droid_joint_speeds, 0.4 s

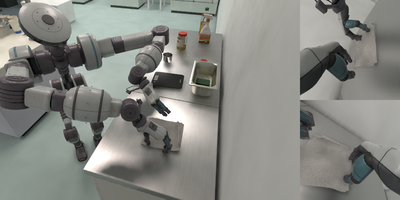R joints 143 2 -112 75 89 -43 39, 836 288 21, 1 2 -100, 76 65 2, 66, tips 21 15 153, 30 101 155, 6 101 154. L joints -13 100 46 136 25 -70 51, 681 422 61, 38 52 -76, -93 21 -32, 36, tips 21 -30 153, 30 -86 154, 6 -87 154. Torso joints 276. Camera 1319 -7 805, -67 36 -66, 47 88 0

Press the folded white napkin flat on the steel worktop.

[-0.06, -0.11, 0.15, -0.30, 0.16, -0.12, -0.33, 0.44, 0.000, 0.000, 0.000, 0.000, 0.000, 0.000, 0.000, 0.000, 0.000, 0.00, 0.01, -0.01, 0.01, -0.02, -0.04, 0.03, 0.69, 0.000, 0.000, 0.000, 0.000, 0.000, 0.000, 0.000, 0.000, 0.000, 0.000]
